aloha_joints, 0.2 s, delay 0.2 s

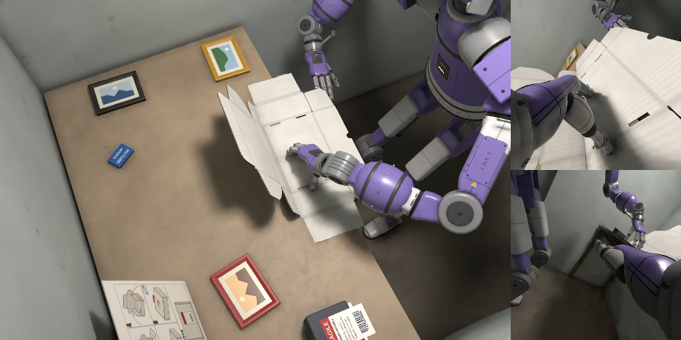R joints -2 53 -19 80 134 -58 -128, 222 -271 697, 11 41 -91, 23 88 42, 28, tips 56 104 74, 26 141 101, 5 154 102, -18 145 97. L joints 66 39 -71 99 70 -45 -48, 448 28 814, 26 -4 -97, 4 100 -3, 96, tips 15 13 123, 21 -105 125, 4 -107 126, -13 -107 122. Torso joints 466. Base. Camera 835 549 2092, -18 -41 -90, -91 41 0
[1.148, 0.673, -1.245, 1.733, 1.221, -0.783, -0.838, 1.00, 0.015, 0.013, 0.123, 0.021, -0.105, 0.125, 0.004, -0.107, 0.126, -0.013, -0.107, 0.122, -0.042, 0.931, -0.326, 1.401, 2.332, -1.008, -2.228, 0.30, 0.056, 0.104, 0.074, 0.026, 0.141, 0.101, 0.005, 0.154, 0.102, -0.018, 0.145, 0.097, 0.466, 0.000, 0.000, 0.000]

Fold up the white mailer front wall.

[1.144, 0.671, -1.247, 1.720, 1.226, -0.775, -0.852, 1.00, 0.015, 0.012, 0.124, 0.021, -0.106, 0.124, 0.004, -0.106, 0.125, -0.013, -0.107, 0.122, 0.010, 0.868, -0.477, 1.603, 2.188, -0.756, -2.064, 0.30, 0.056, 0.104, 0.074, 0.026, 0.143, 0.097, 0.005, 0.154, 0.102, -0.017, 0.146, 0.096, 0.465, 0.000, 0.000, 0.000]
